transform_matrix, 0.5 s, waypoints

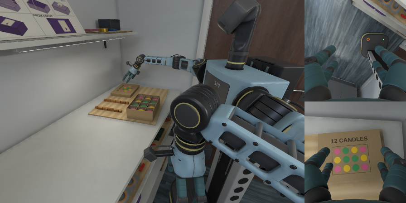R 535 -686 129, 54 -23 -81, -39 -92 0, 100, tips 19 -58 131, 19 58 131, -19 58 131, -19 -58 131. L 331 330 209, 0 0 -100, 0 -100 0, 76, tips 19 46 131, 19 -46 131, -19 -46 131, -19 46 131. Base. Camera 423 534 555, -7 -87 -48, -100 8 1
right matrix: 0.744 -0.395 0.540 0.535 -0.320 -0.919 -0.231 -0.686 0.587 -0.001 -0.810 0.129; gripper: 0.100; thumb: 0.019 -0.058 0.131; index: 0.019 0.058 0.131; middle: -0.019 0.058 0.131; ring: -0.019 -0.058 0.131
left matrix: 1.000 -0.001 -0.003 0.331 -0.001 -1.000 -0.002 0.330 -0.003 0.002 -1.000 0.209; gripper: 0.076; thumb: 0.019 0.046 0.131; index: 0.019 -0.046 0.131; middle: -0.019 -0.046 0.131; ring: -0.019 0.046 0.131
base: 0.000 0.000 0.000

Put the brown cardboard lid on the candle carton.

right matrix: 0.742 -0.395 0.541 0.533 -0.318 -0.919 -0.233 -0.684 0.590 0.001 -0.808 0.130; thumb: 0.019 -0.058 0.132
left matrix: 1.000 -0.001 0.000 0.330 -0.001 -1.000 -0.004 0.331 0.000 0.004 -1.000 0.209; middle: -0.019 -0.047 0.132; ring: -0.019 0.047 0.131
base: 0.040 -0.038 0.045
